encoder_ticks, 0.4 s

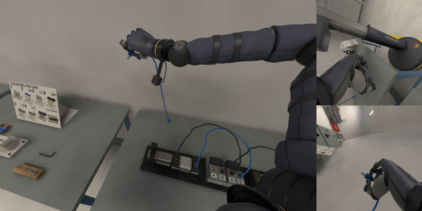R joints 123 44 -117 112 -5 -23 83, 620 -45 564, 82 25 -51, 17 75 64, 2, tips 18 34 106, 19 57 107, 6 45 63, -10 43 56, -22 42 51. L joints -8 103 -49 123 -39 42 12, 210 315 159, 30 -36 -88, 73 68 -2, 16, tips 17 -25 106, 17 -69 108, 6 -44 74, -10 -40 66, -21 -39 60. Torso joints 882. Base. Camera 128 -22 745, 68 -19 -71, -27 -96 0
3446,2544,713,3327,1996,1790,2987,2,18,34,106,19,57,107,6,45,63,-10,43,56,-22,42,51,1959,3223,1494,3451,1600,2529,2189,16,17,-25,106,17,-69,108,6,-44,74,-10,-40,66,-21,-39,60,882,0,0,2048

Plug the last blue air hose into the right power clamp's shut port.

3440,2595,788,3262,1942,2072,2963,0,20,50,97,22,44,99,6,45,63,-10,43,56,-21,42,51,1960,3224,1494,3452,1600,2529,2189,16,17,-25,106,17,-69,108,6,-43,73,-10,-40,66,-21,-39,60,881,0,0,2048
